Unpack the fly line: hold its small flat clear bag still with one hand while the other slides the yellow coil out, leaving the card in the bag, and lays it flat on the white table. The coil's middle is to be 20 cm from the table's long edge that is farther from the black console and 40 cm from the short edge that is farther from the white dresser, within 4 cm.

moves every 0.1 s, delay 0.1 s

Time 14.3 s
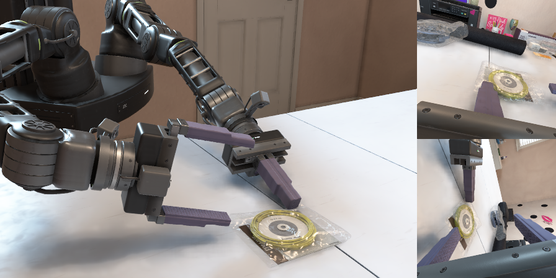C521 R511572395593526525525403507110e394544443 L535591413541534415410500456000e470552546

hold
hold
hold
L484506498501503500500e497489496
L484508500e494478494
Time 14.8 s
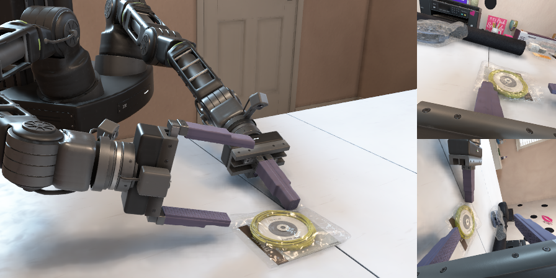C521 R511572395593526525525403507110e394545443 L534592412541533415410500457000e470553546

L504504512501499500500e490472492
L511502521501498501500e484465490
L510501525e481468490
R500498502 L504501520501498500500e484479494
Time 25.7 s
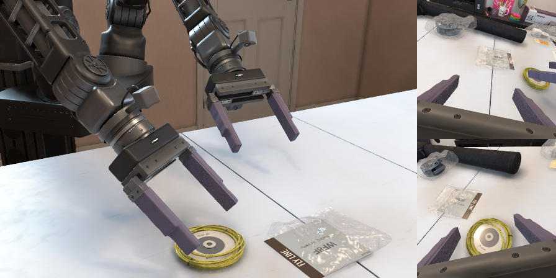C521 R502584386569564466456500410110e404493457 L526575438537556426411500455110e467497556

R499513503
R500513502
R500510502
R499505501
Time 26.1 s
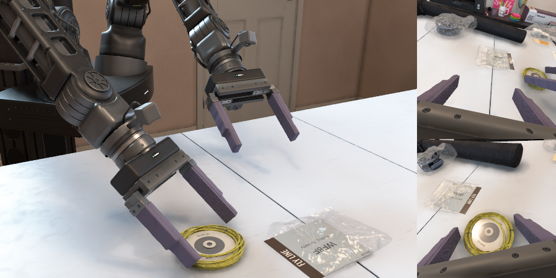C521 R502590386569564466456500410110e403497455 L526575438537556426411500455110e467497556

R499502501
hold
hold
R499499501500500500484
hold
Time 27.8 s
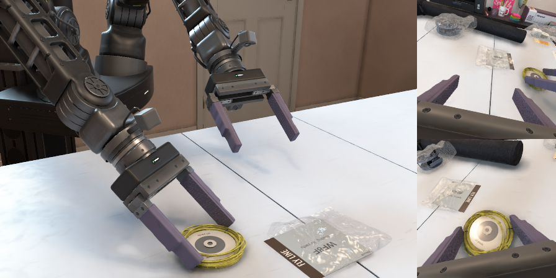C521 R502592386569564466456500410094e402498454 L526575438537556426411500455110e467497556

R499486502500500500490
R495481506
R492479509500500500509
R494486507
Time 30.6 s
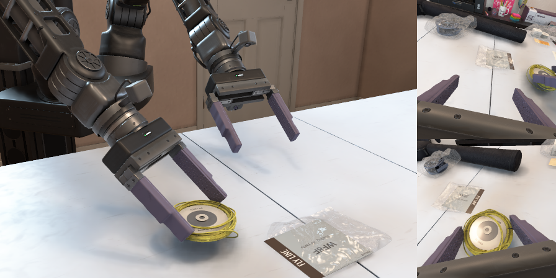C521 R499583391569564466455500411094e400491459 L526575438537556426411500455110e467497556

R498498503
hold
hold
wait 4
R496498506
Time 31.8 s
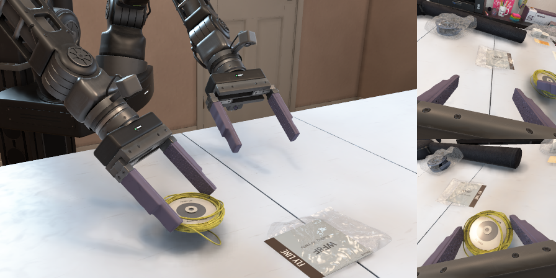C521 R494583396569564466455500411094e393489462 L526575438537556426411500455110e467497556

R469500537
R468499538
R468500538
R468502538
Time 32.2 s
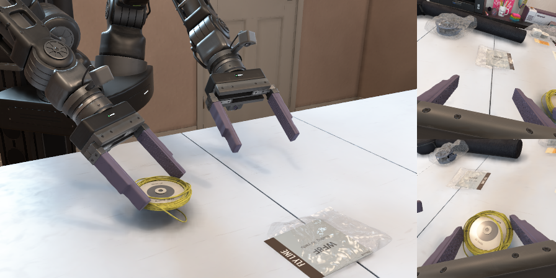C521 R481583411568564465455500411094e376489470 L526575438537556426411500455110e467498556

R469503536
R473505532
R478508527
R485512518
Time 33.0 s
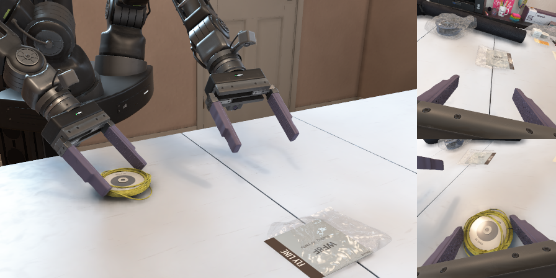C521 R464591432569564466455500410094e354497484 L526575438537556426411500455110e467498556

hold
R499500501
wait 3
R500500501500500500516
hold
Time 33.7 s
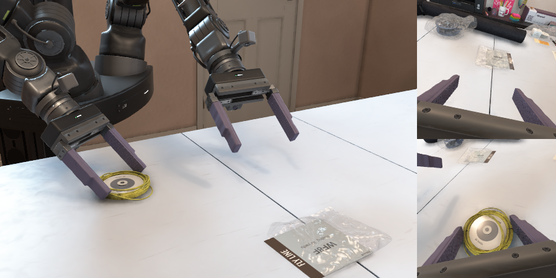C521 R463591432569564466455500410094e354498483 L526575438537556426411500455110e467498556

R500499501
hold
hold
hold
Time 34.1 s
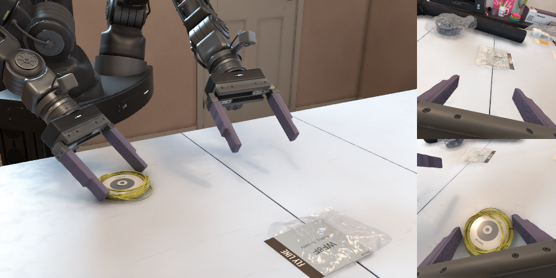C521 R464591432569564466455501410107e354498483 L526575438537556426411500455110e467498556

hold
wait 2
R500493501
R499484501
R496472502
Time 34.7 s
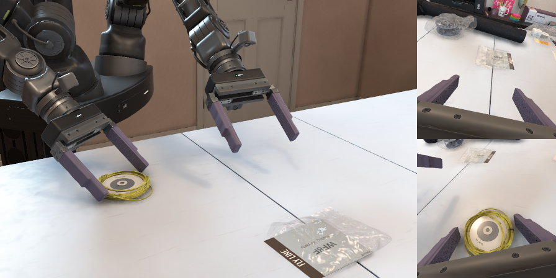C521 R464590432569564466455500410110e354497484 L526575438537556426411500455110e467498556

R493460503
R492459505
R491466505
R492478504
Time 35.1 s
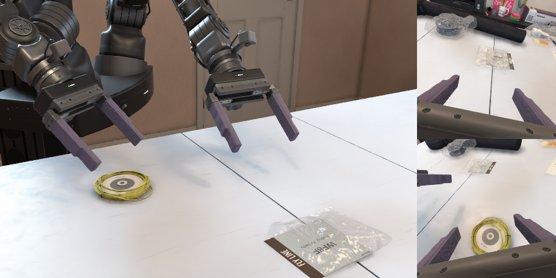C521 R461576433568565466455500411110e363480499 L526575438537556426411500455110e467498556

R496489502
R499496501
R499498501500499500500
R499499501
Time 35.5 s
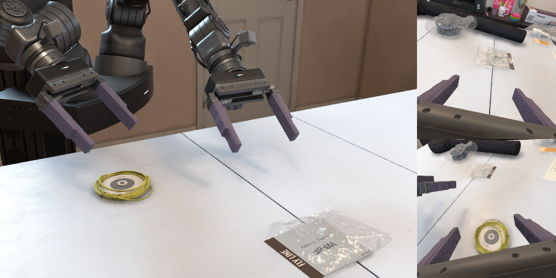C521 R459570434569564466455500410110e366476506 L526575438537556426411500455110e467498556

hold
hold
hold
hold
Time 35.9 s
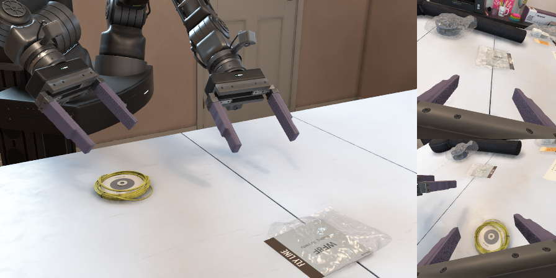C521 R459570434569565467456500410110e366476506 L526575438537556426411500455110e467498556

hold
hold
hold
hold
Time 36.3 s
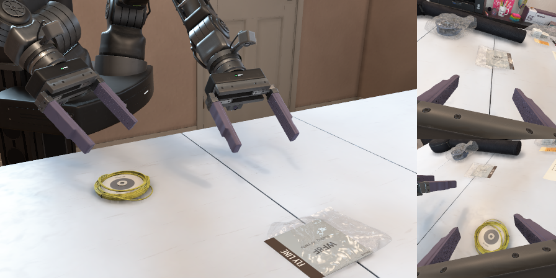C521 R459570434569564467456500410110e366476506 L526575438537556426411500455110e467498556

hold
hold
hold
hold
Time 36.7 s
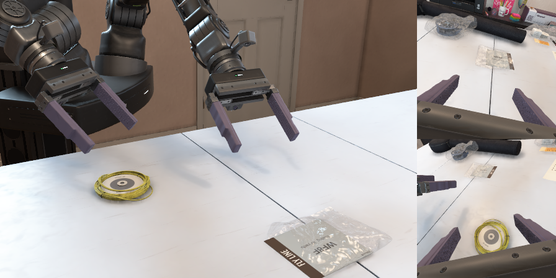C521 R459570434569564467456500410110e366476506 L526575438537556426411500455110e467498556

done
